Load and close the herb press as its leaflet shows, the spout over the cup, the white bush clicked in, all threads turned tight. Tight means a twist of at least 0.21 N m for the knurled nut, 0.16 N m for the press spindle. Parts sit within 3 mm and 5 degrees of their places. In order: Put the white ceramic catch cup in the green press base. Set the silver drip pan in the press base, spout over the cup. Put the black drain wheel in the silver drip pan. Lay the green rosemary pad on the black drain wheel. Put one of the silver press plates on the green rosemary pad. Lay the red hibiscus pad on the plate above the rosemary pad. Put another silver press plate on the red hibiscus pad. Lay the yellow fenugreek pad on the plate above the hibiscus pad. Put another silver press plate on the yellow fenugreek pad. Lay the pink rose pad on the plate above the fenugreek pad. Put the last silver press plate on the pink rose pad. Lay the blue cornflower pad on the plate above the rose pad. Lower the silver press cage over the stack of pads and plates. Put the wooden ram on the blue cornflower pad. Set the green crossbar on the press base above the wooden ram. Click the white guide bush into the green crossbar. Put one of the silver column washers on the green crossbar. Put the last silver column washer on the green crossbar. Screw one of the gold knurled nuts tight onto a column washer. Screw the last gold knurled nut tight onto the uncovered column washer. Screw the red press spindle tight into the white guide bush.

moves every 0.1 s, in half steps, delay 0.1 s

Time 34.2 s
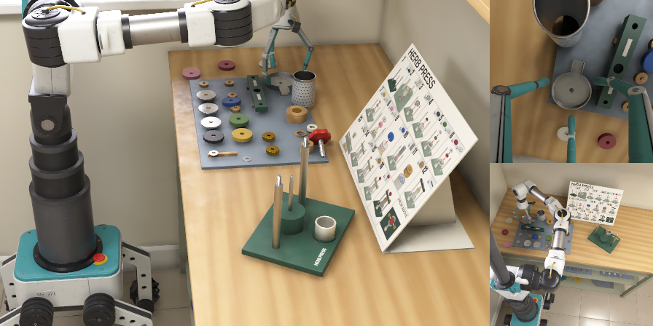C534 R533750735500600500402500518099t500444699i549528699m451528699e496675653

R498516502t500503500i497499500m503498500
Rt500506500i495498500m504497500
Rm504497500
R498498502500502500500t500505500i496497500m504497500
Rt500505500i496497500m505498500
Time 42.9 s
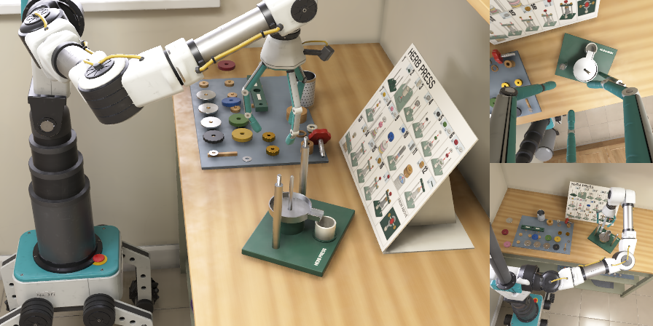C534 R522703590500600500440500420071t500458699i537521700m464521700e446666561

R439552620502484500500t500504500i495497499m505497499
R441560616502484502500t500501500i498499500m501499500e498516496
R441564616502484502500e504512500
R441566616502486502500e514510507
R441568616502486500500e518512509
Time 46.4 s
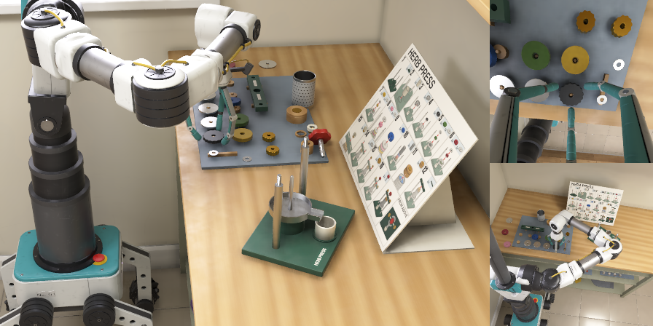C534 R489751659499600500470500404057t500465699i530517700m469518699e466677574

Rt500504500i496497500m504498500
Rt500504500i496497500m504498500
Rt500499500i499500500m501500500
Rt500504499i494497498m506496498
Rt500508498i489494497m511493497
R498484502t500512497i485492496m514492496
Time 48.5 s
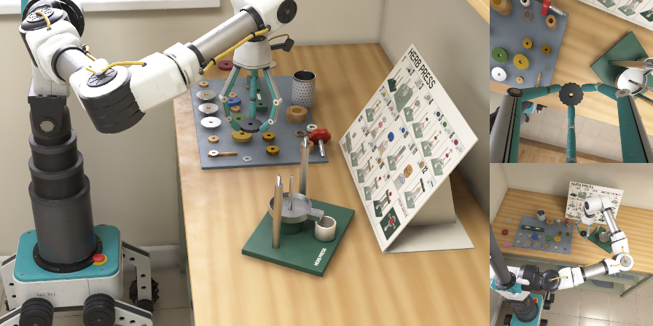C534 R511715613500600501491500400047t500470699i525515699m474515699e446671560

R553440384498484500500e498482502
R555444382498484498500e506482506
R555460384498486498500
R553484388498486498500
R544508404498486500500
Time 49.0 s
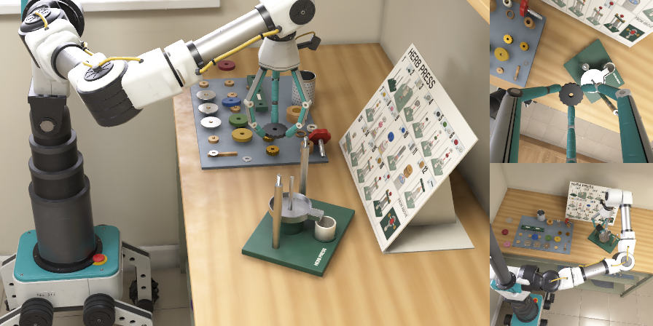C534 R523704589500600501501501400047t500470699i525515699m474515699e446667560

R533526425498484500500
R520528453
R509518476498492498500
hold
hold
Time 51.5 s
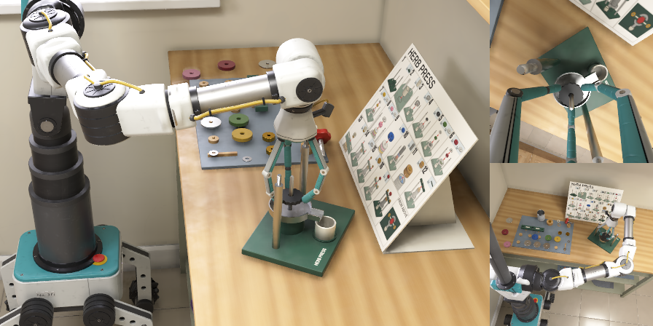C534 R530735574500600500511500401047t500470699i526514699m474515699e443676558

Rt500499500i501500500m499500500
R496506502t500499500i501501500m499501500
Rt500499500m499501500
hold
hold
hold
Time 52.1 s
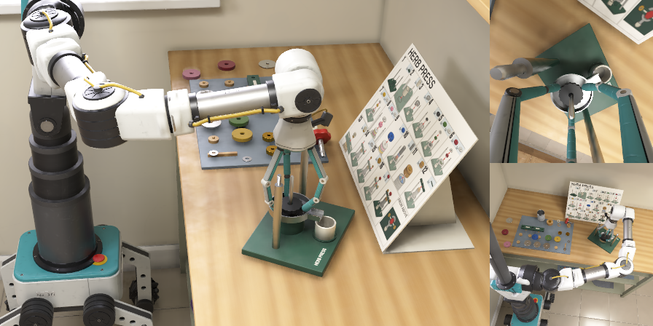C534 R530739574500600500511500401051t500468699i527515699m472516699e442677557

R498472502e504488502
R498442502
R498406504
R498382504i502501500
R498368504t500500501m499500500
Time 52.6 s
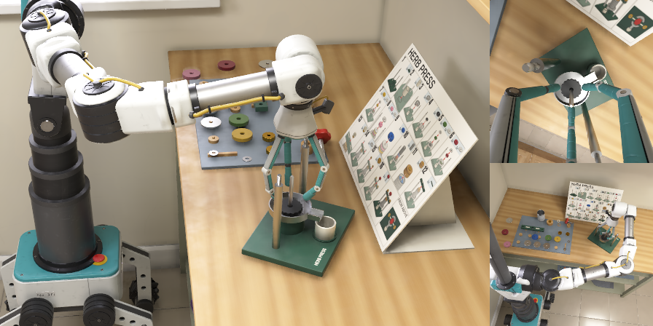C534 R530729574500600500511500401051t500468699i527515699m472516699e443675558

R496362510t500497501i504503500m497502500
R489376534t500495500i504503500m496502500
R481398565t500496500
R474436597
R467466621e514488511
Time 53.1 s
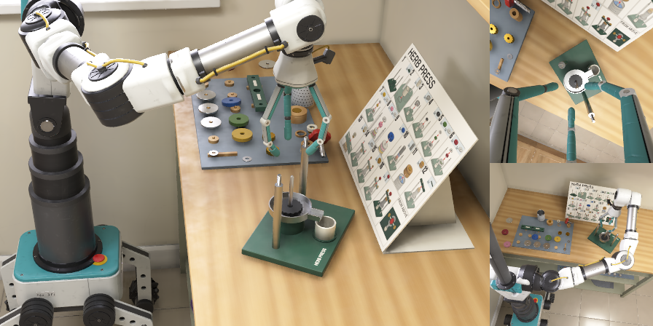C534 R528705580500600500511500401060t500463699i532519699m469518699e447668561

R464496633e514496509
R462516637e514500509
R462534635
R465546631
R465554629
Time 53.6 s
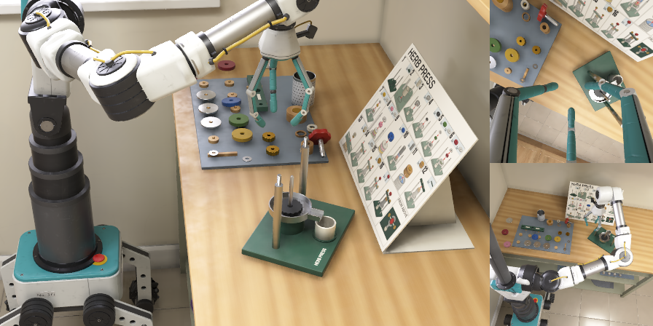C534 R521708608500600499511499401061t500463699i532519699m469518699e452667564

R465556627
R465558627
R465558627e537508526
R465558627
R465558627
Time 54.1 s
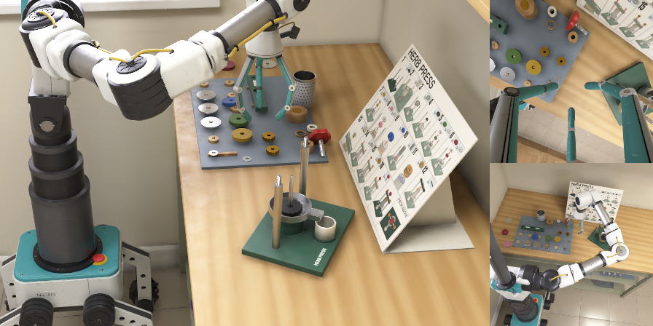C534 R516719632500600499511499401061t500463699i532519699m469518699e458668567

R465558627
R467558627
R467558627
R467558627e559510563
R467556623
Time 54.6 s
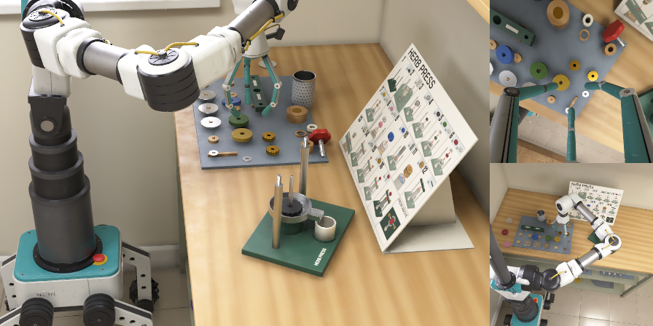C534 R509731657500600499511499401061t500463699i532519699m469518699e470670578

R467552615
R472544597
R479534575
R486520545
R491508524
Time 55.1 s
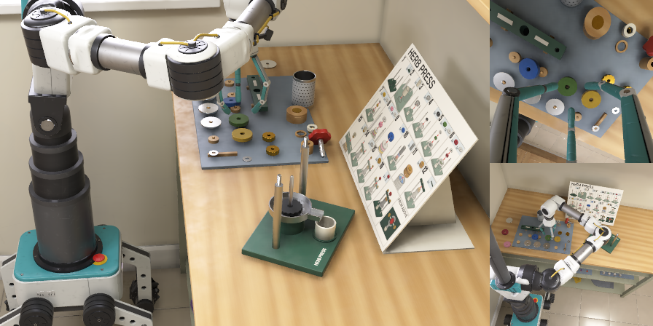C534 R505741678500600499511499401061t500463699i532519699m469518699e481672592

hold
hold
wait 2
R498518502
R498536502
R498548502
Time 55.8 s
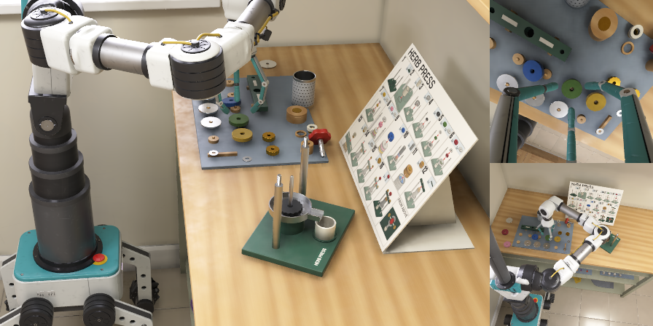C534 R504742679500600500511500401061t500463699i532519699m469518699e482673594

R498546500
R498532502500498500500
Rt500503500i498499500m502499500
Rt500505500i496498500m504498500
R498500502500502500500t500505500
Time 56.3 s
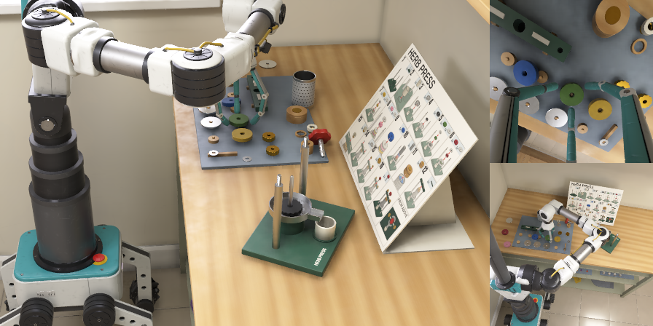C534 R504750679500600500512500401060t500464699i532519699m469518699e482677593

Rt500505500i496498500m504498500
Rt500505500i496497500m503498500
Rt500505500i496497500m503498500
Rt500501500i499499500m500499500
Rt500504499i494496499m506496499
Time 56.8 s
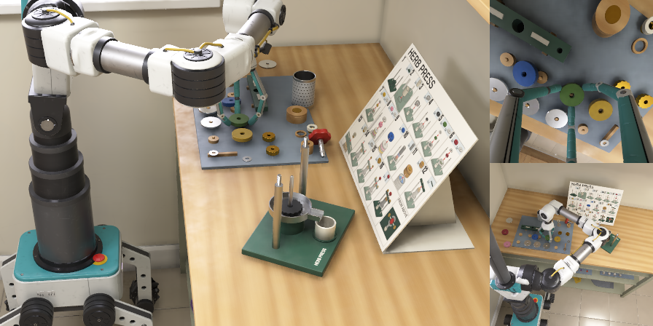C534 R504751679500600500511500401048t500471700i527516700m473515699e482677593

Rt500508498i489494497m511493497
Rm511494497
hold
R498498500m510495498
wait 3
R498472502
R498446498
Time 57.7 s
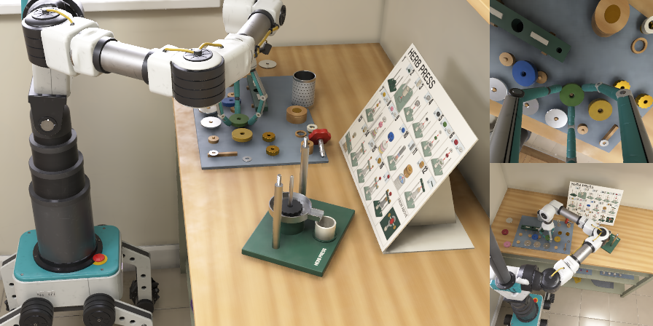C534 R504751679500600500511500401046t500471699i526515699m474515699e482677593

R505420478e483464477
R510410450e470460461
R517414417
R524426393
R529436379
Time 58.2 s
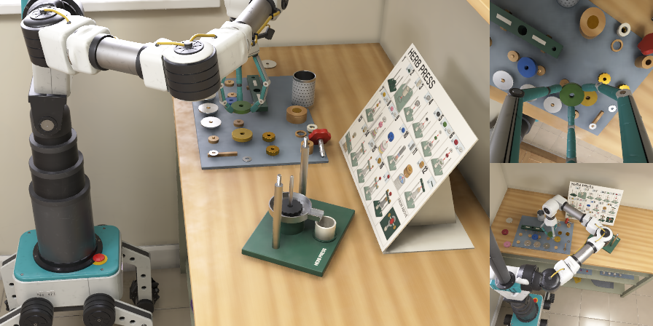C534 R506736670500600500511500401046t500471699i526515699m474515699e476670585

R529440375
R529440373
R529440373
R529440373e436490445
R529440373
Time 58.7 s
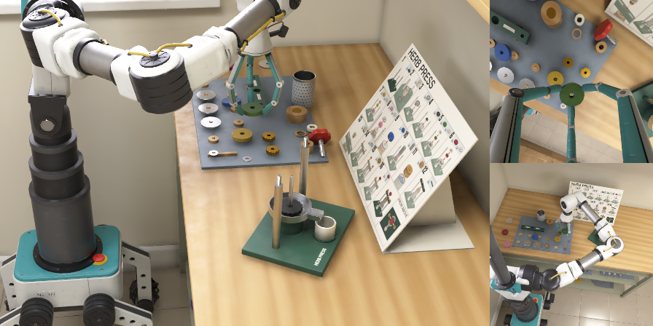C534 R513724644500600501511501401046t500471699i526515699m474515699e462669571

R529440373
R527442373
R529442371
R529440371
R529442371
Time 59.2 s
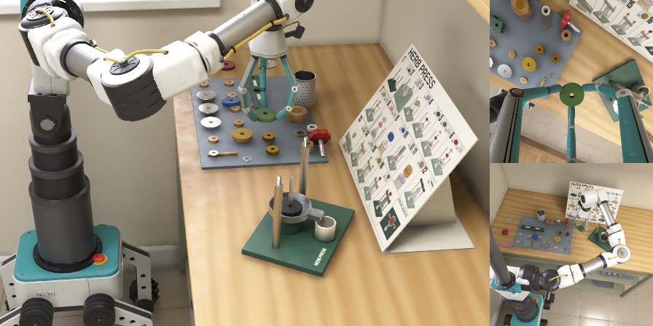C534 R519713620500600501511501401046t500471699i526515699m474515699e454668565

R529446371
R529458369
R530472367
R529488371
R527504379m511496497
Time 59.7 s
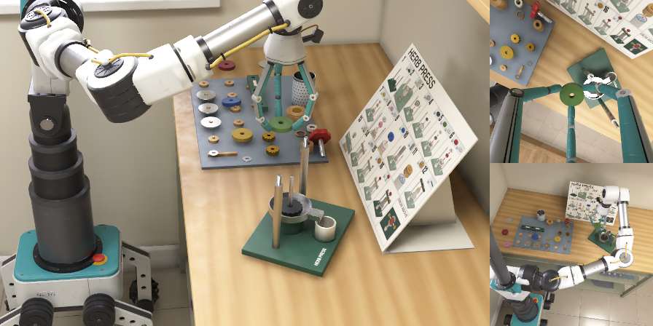C534 R525704593499600501511501401046t500471699i526515699m474515699e449667562

R520522405
R513532434
R507526464
hold
hold
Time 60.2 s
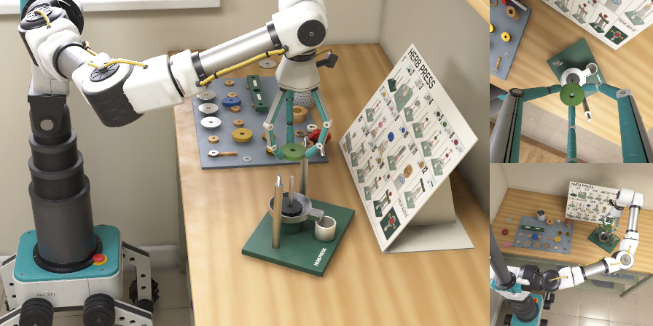C534 R530708574499600501511501401046t500472699i527515699m475516699e448668561

Rm510494498
hold
hold
hold
hold
R496496504
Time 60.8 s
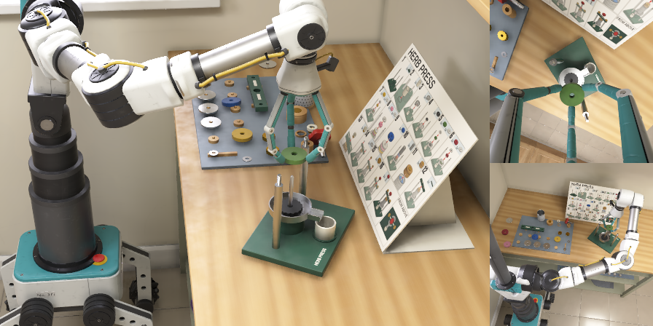C534 R530709574500600500511500401046t500472699i526515699m474515699e448668561

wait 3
R496512504
R496532504
R496554504e486516489
R496568502e483518487
R496578502
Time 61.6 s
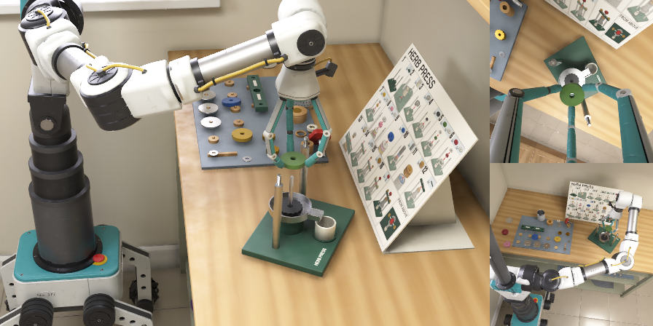C534 R530714574500600500511500401046t500472699i526515699m474515699e446670560

R496582502i489495497
R496582502
R496580502
R498568504
R498556504t500505499i492496498m508496498
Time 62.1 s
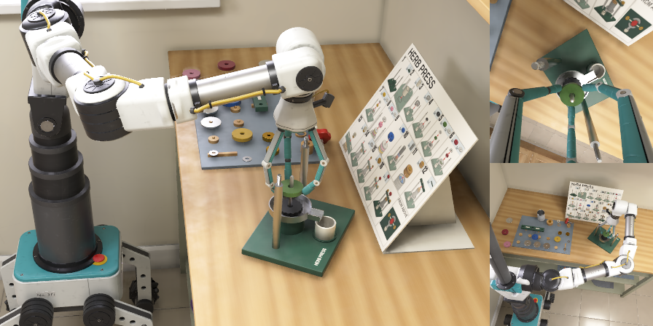C534 R529730574500600500511500401046t500472699i526516699m474515699e443674558

R498536502t500502500i497499500m503499500
Rt500499500i501500500m499500500
R496506502t500499500i501501500m499501500
Rt500498500i502501500m498501500
Rt500498500i502501500m498501500
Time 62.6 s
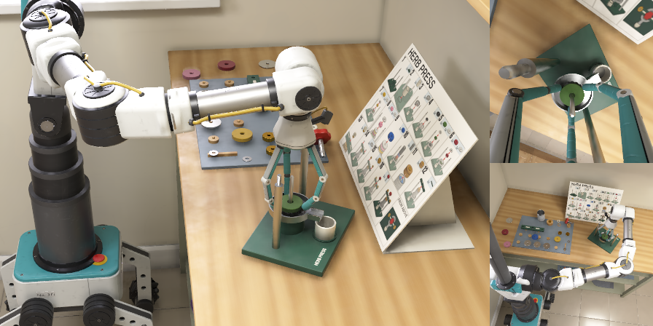C534 R529738574500600500511500401050t500470699i528517700m472516699e442676557

Rt500497500m498501500
Rt500497500
hold
R498482502
R498458502t500499500
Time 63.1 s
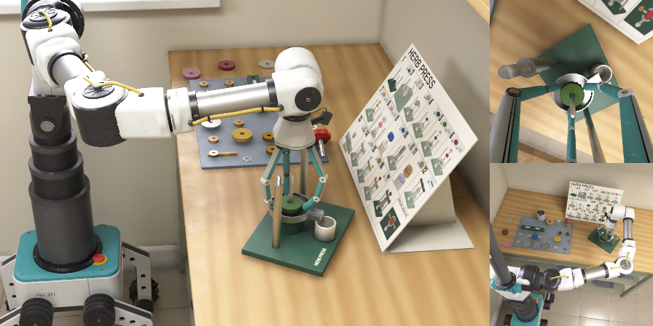C534 R529738574500600500511500401055t500466699i529517700m470517699e442676557

R498424502
R498394504
R498372504
R496362504500502500500
R489368524500504500500t500496500i504502500m497502500
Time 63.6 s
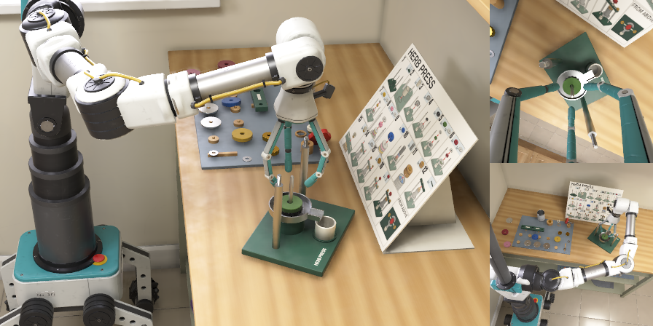C534 R530721574500600500511500401055t500466699i529517700m470517699e444673559

R474390555500510500500e513462515
R460424588498512500500i503501500
R451462612498514500500
R445496624500514502500
R445522626500516502500
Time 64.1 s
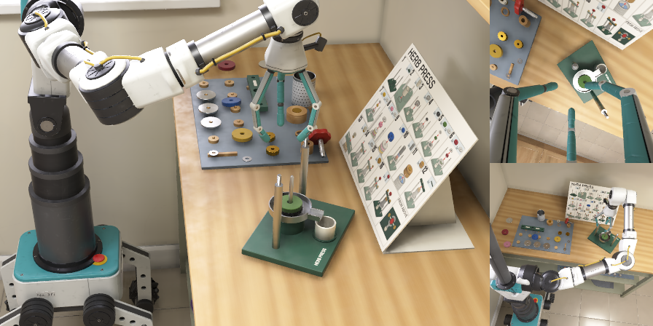C534 R524703588501600500504499400063t500462699i533519700m468519699e447667561

R445538626502516502500
R445548626502516500500
R445554624502516500500
R445556624502516500500e512510504
R445556624502514500500e520504511
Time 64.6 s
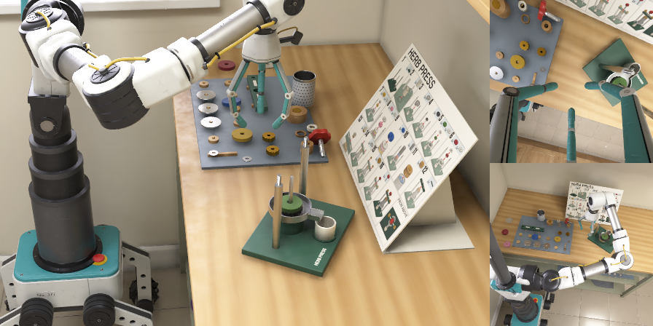C534 R513712613501600499492499400063t500462699i533519700m468519699e448669561

R445556626502514502500
R445554624502514502500
R445556624502516502500
R445554622502516500500
R445556624502516500500
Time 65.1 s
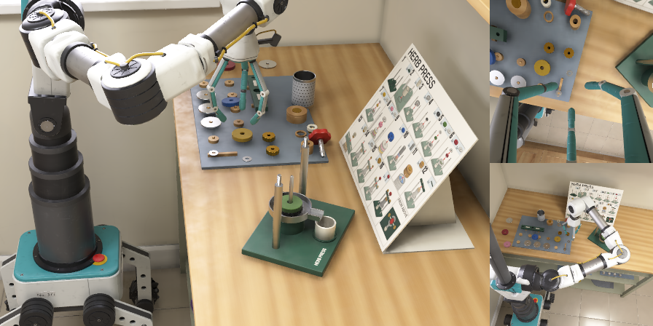C534 R503724638500600500482500402063t500462699i533519700m468519699e455670565

R445556624502516500500e560502551
R445556624500516500500
R447554620500514500500
R447552616502514500500
R454546604502514500500
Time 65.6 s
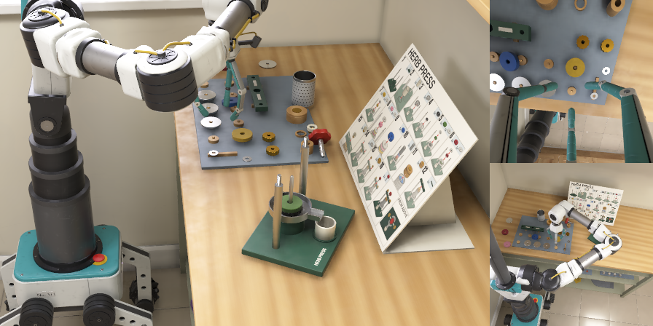C534 R493736663500600499472499404063t500462699i533519700m468519699e469670577

R462538585502516500500
R472526559500514500500
R483514533
hold
hold
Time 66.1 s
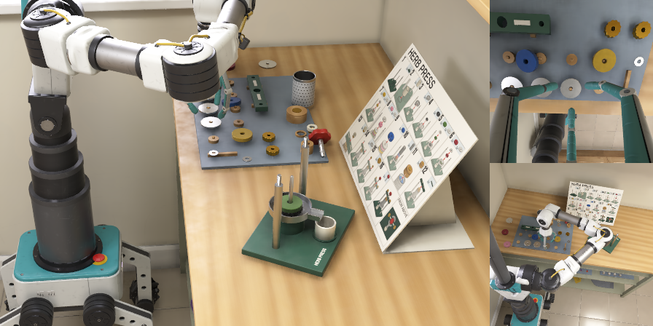C534 R487743677500600499463499407063t500462699i533519700m468519699e479672589

hold
hold
hold
hold
R500498500
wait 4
R498518502
R498536502e496514490
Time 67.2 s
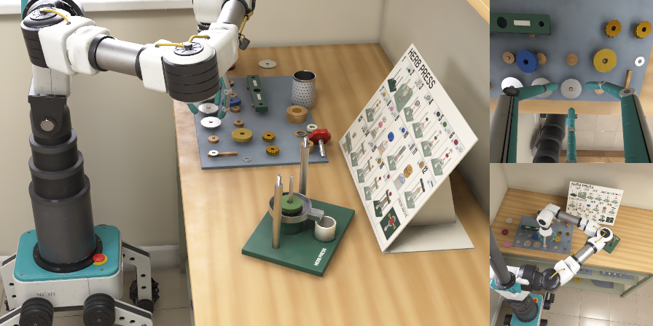C534 R487743677500600500463500407063t500462699i533519700m468519699e479672589

R496548502
R496546502
R498532502500498500500
R498518502t500503500i497499500m502498500
Rt500505500i496498500m504497500
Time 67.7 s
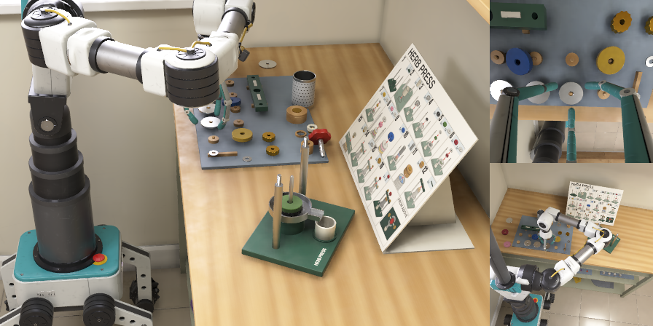C534 R487751677500600500463500407063t500462699i533519700m468519699e480675589

Ri496498500
R498498502500502500500t500505500i496497500m504498500
Rt500505500i496497500m504498500
Rt500505500i496497500m504498500
Rt500501500i499500500m501500500
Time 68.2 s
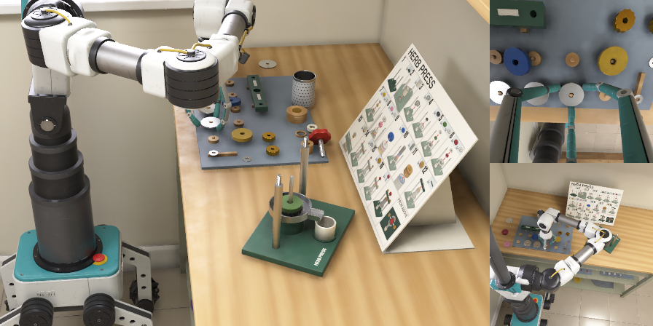C534 R487752677500600500463500407050t500469700i527516700m473516700e480676589

Rt500504499i494497498m506496498
Rt500508498i488493497m511493497
R498484502
R498458502i490494497
R502432488500496498500
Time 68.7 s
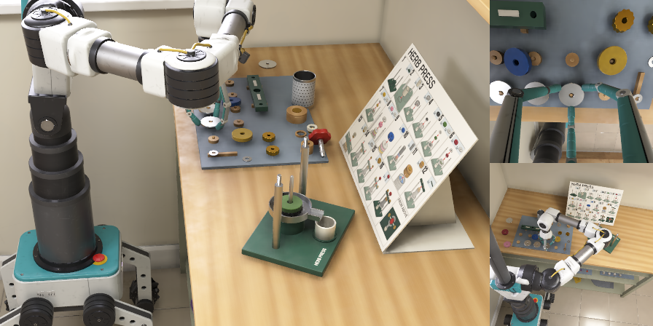C534 R487751677500600500463500407047t500470699i526515699m473515699e480676589

R513414465500492500500
R527412433500488500500
R538422405500486500500
R545432386500484500500e419486415
R549438378500484500500
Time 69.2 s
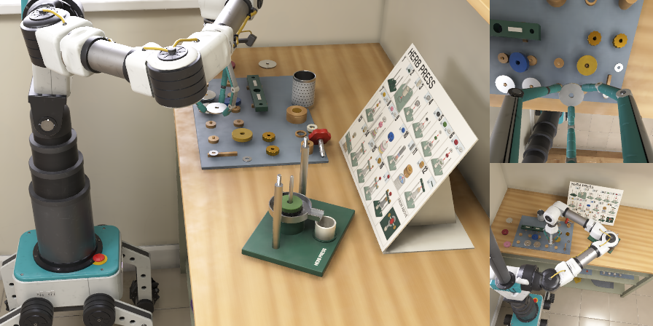C534 R492735666500600500469500405047t500470699i526515699m473515699e473671581

R551440376500484500500
R551442376498484500500
R551444374498484500500
R549444376498484500500
R549442376498486500500
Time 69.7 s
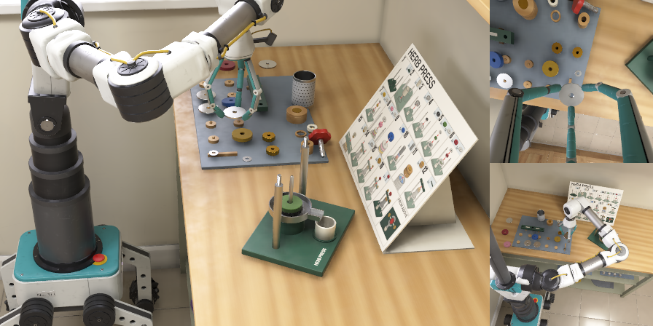C534 R502724640500600501480500402047t500470699i526515699m473515699e458670567

R551442376498486500500
R551442374498484498500e459494474
R551442374498484498500e467494481
R549442374498484498500e473492487
R549442376498484500500e484490493
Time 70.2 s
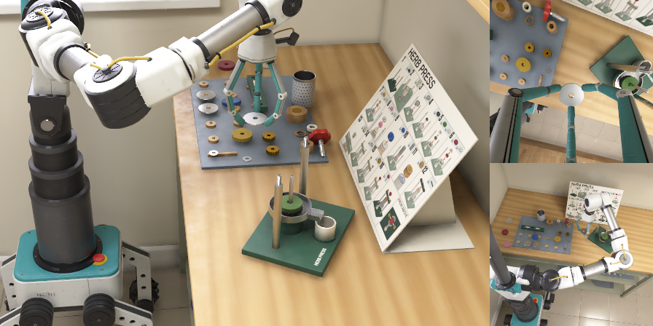C534 R513712614500600501491500400047t500470699i526515699m473515699e448669561

R551446376498484500500e492488498
R551454374498484500500e500488502
R551470374498484498500e502492502
R549494378498484498500e502496502
R542516396498484498500
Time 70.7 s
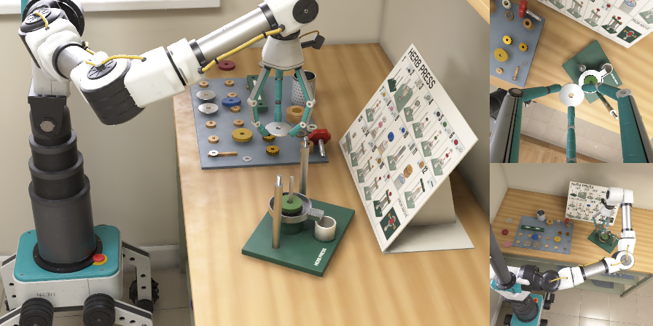C534 R524704587499600501502501400047t500470699i526515699m473515699e447667561

R531534421498484500500
R518534451498488500500t500508498i491493498m511495497
R507522476
R500508492498496498500
hold
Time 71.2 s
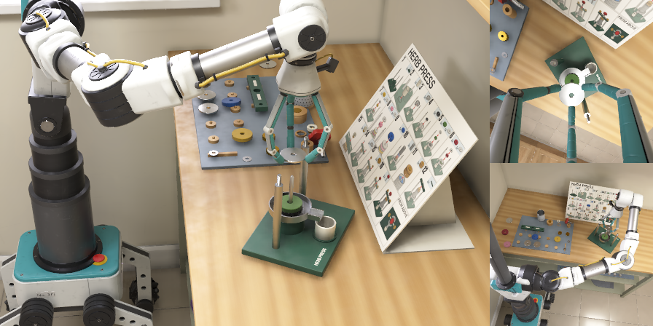C534 R530709574499600500510500401047t500471699i527515699m474516699e447668561

hold
hold
R498512502i489494498m509493498
R498528502
R498548502
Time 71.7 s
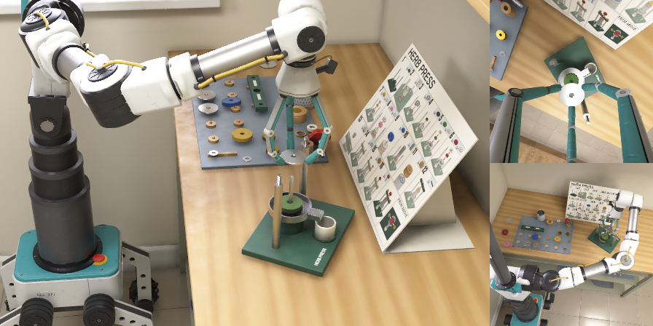C534 R530711574500600500511500401047t500471699i527515700m474516699e447668561

R498562502
R498572504
R498576504
R496576502
R496572502
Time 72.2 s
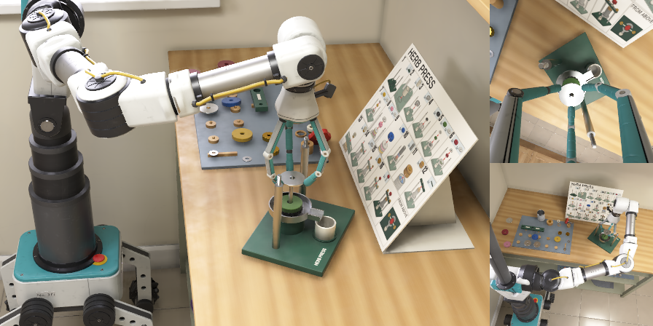C534 R530725574500600500511500401047t500471699i526515700m473515699e445672559

R496562502
R498550502t500506499i492495498m508495498
R498532502t500502500i497498500m503498500
R498516502t500499500i501500500m499500500
Rt500499500i501501500m499501500
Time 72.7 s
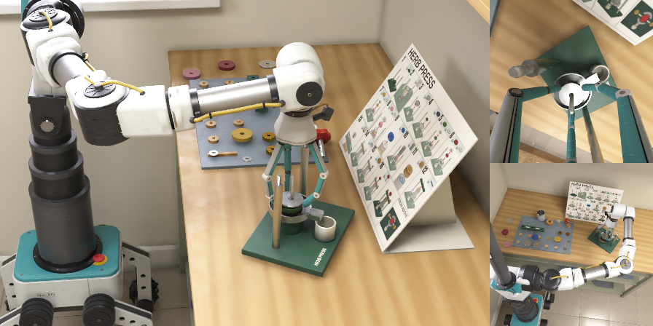C534 R530736574500600500511500401049t500470699i527516700m473516700e443676558

Rt500498500i502501500m498501500
Rt500498500i502501500m498501500
Rt500497500i502501500m498501500
Rt500498500i502501500
hold
Rt500499500
R498492502
R498470502
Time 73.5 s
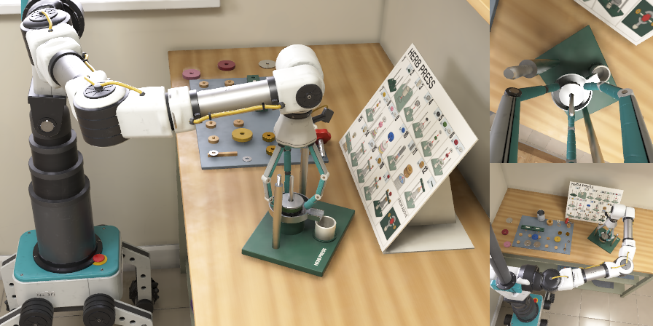C534 R530737574500600500511500401056t500466699i530517700m470517699e443676558

R498442502
R498406502
R496378504t500497500i502501499m498501500e519464513
R496360508500502500500e525456517
R493358518i502501500m498501500e527452523
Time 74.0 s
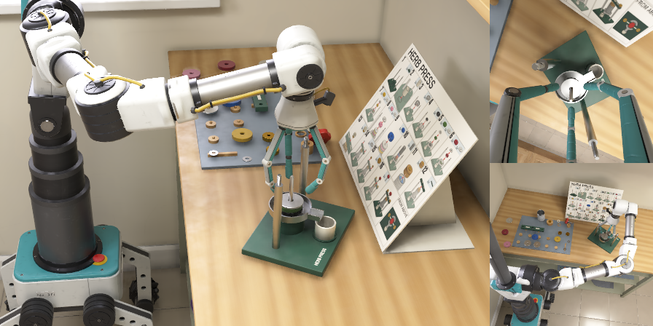C534 R530724574500600500511500401057t500465699i530518700m470518699e444673559

R488386552500504500500e523464519
R482420589500506500500e521474517
R475456621500506500500
R472482637500506502500
R470502643500506502500
